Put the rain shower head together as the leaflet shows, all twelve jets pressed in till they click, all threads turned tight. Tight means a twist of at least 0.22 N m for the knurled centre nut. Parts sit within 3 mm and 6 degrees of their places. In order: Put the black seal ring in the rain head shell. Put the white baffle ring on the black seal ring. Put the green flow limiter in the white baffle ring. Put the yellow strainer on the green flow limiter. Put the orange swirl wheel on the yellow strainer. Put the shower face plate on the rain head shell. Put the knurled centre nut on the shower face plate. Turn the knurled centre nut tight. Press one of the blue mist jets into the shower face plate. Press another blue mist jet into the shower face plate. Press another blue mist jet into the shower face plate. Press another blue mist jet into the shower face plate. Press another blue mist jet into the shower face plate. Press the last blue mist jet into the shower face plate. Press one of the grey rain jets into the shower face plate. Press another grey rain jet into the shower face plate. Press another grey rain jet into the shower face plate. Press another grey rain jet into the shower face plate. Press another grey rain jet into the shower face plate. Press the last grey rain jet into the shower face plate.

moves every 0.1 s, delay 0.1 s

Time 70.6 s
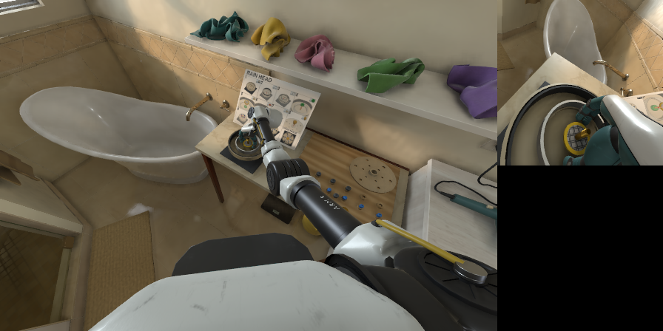C556 R496659389497600495424501564058t515510624i524583625m506583625r490540565l479539558e522597300 E494556

R505472494500502500500l500500502
R511467488500504500500
R521472478500507500500
R531482469500509499500
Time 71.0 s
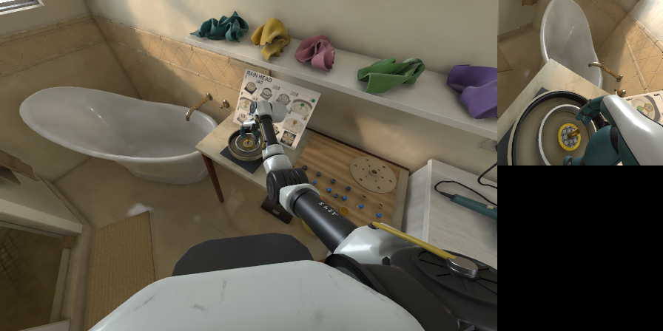C556 R501648385497600496427501569058t515510624i524583625m506584625r490540566l478539560e523606294 E494556

R537494463500511499500
R540501461500512499500
R541507460500513500500
R541508460500513500500
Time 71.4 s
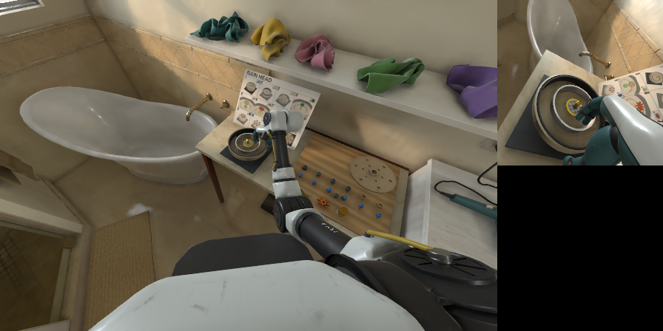C556 R517647370497600497440500580058t515510624i524583625m506584625r490540566l478539560e530620278 E494556

R541509461500513499500
R541509461500513499500
R541510460500513499500
R540511460500512499500
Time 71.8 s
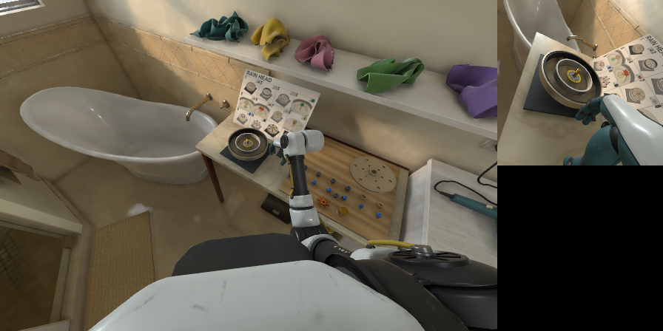C556 R534652354497600498456500590058t515510624i524583625m506584625r490540566l478539560e543629259 E494556

R540511461500512499500
R540511461500513499500
R540510461500513499500
R540510462500513499500
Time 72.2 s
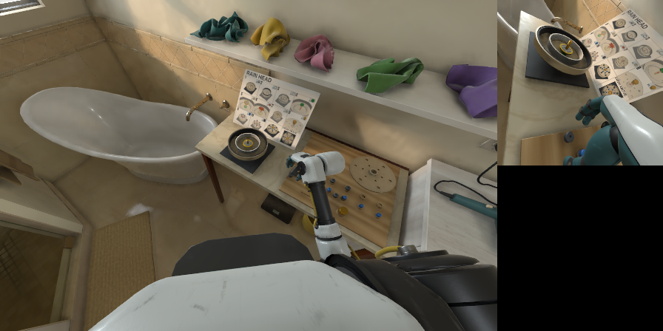C556 R550656338498600499473500596058t515510624i524583625m506584625r490540566l478539560e562629239 E494556

R541510462500513499500
R540511462500513499500
R537510464500512499500
R532508469500510499500
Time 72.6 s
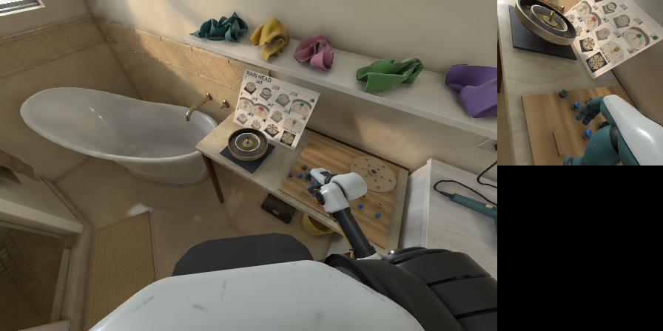C556 R567661323499600500491500600058t515510624i524583625m506584625r490540566l478539560e585617220 E494556

R526507475500508499500
R521505480500507499500
R513503487500505499500
R505501495
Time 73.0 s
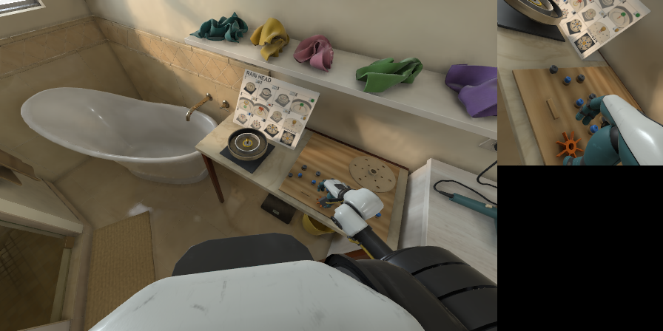C556 R576663314500600500501500600058t515510624i524583625m506584625r490540566l478539560e598603213 E494556

R500500500
hold
hold
hold
hold
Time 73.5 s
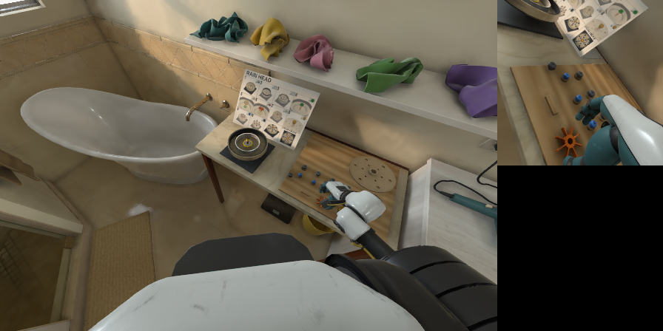C556 R577664314500600500501500600058t515510624i524583625m506584625r490540566l478539560e599603213 E494556

R499500502
hold
hold
hold
R498507501t500505500i500495500m500495500
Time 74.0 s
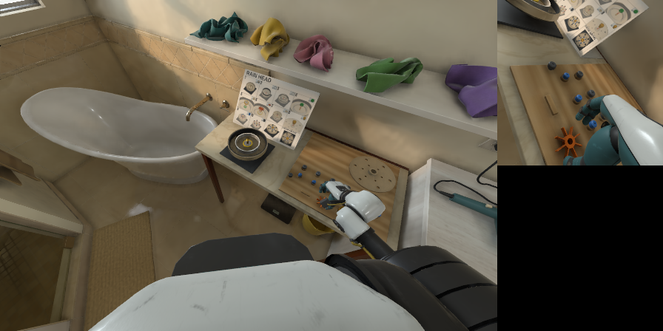C556 R577664314500600500501500600058t515510624i524583625m506584625r490540566l478539560e598603213 E494556

R498515501
R498517501t500505500i500495500m500495500
R498513501t500504500i500495500m500495500
R498507501t500504500i500495500m500495500
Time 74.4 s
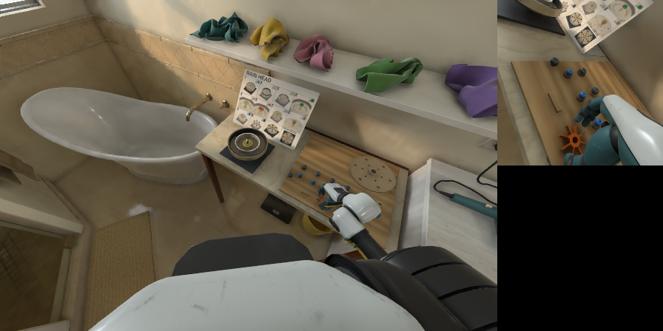C556 R576670314500600500501500600048t515516624i524578626m506578625r490540566l478539560e591610212 E494556

Rt500504500i500495500m500495500
Rt500504500i500495500m500495500
Rt500505500i500495500m500495500
Rt500505500i500494500m500495500
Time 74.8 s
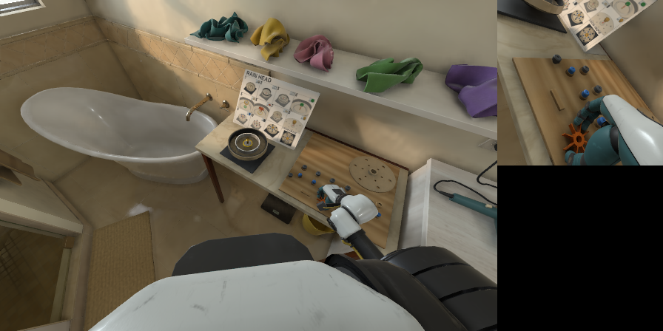C556 R576671314500600500501500600038t515518625i524571626m506571625r490540566l478539560e591610212 E494556

Rt500505500i500494500m500495500
Rt500506500i500494500m500495500
Rt500506500i500494500m500495500
Rt500507500i500494500m500495500
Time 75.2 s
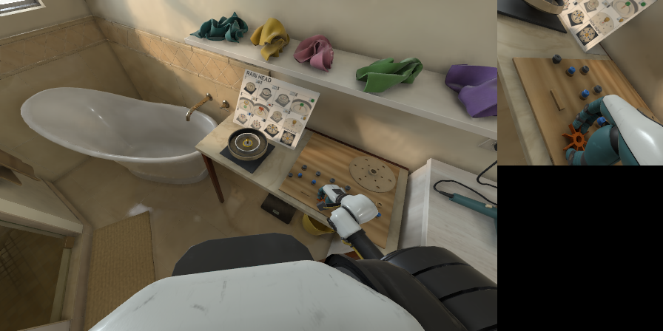C556 R576671314500600500501500600027t515522625i524564626m506565625r490540566l478539560e591610212 E494556

Rt500507500i500494500m500495500
Rt500504499i500498500m500499500
Rt501511497i499496498m500498498r500500499l501500499
Rt501517495i499494497m500495497r500500497l501500497
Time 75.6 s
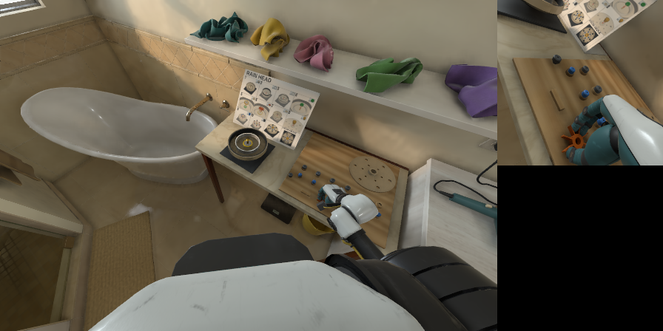C556 R576671314500600500501500600023t515523625i524560626m506562626r490540566l478539560e591610212 E494556

Rt502521494i498491496m499492496
Rt502518495m499492497r500500497l501500497
Rr500500497l501500497
Rr500500497
